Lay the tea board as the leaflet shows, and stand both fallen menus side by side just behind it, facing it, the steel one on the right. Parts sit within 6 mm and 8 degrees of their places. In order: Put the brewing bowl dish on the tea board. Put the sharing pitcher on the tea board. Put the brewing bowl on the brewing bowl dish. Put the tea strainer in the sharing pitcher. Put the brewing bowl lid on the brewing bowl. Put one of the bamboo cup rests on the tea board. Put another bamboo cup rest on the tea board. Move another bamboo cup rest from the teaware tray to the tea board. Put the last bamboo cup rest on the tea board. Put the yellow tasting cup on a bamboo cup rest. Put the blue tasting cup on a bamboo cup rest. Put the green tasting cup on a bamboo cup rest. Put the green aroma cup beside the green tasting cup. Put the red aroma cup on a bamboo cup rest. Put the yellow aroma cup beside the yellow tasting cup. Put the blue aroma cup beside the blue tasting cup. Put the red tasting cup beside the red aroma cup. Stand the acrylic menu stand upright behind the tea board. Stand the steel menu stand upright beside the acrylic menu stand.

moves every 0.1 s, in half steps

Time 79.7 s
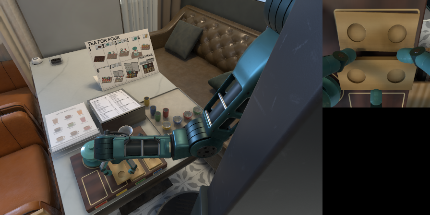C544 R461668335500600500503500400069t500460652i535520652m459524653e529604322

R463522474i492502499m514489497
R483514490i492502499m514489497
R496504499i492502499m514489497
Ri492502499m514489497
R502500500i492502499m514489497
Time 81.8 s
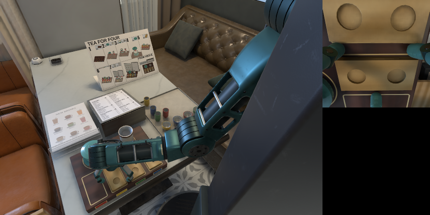C544 R458674333500600499503499400096t500445652i548528652m449529652e523601321

Ri503502501
Rt500502500i500500501m499500500
Rt500502500i496498501m504498500
R500500498i496498500
R500484500m504498500
R505470503m504497500
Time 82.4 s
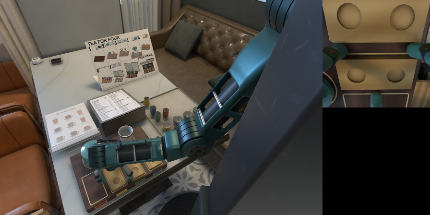C544 R458672333500600499503499400092t500448653i547527653m450529652e523601321

R533474523m501499500
R565484544t500505500i494497500m506497500
R584494555t500500499i499500500m502499500
R587498559t500499500m502499500
R587500559
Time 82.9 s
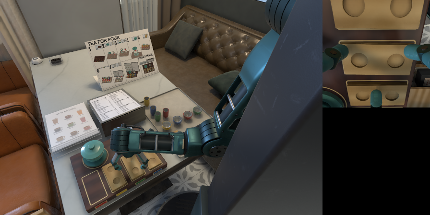C544 R474668344500600499503499400086t500449652i544525652m455526652e541607324

R586500557502500500500
R586500557
R587500559
R587502559
R587502559
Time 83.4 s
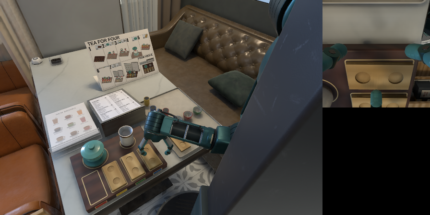C544 R498668360500600499503499400088t500447653i545526652m455526652e562608322

R587500559
R586500557
R584504557
R580508554
R562516540
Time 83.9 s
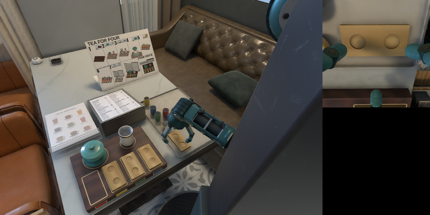C544 R521669375499600499503499400088t500447653i545526652m455526652e569607312

R540520527
R518514514
hold
R500502500
hold
